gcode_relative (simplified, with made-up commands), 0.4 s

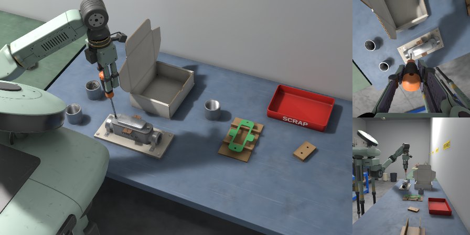R 574 63 239, 0 0 -100, -44 -90 0, 31. Base. Camera -346 -634 1249, 61 31 -72, 41 -91 -5

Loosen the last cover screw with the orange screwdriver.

G91 G1 X1.2 Y-3.3 Z0.1 A0.3 B0.1 C49.4 S0.0
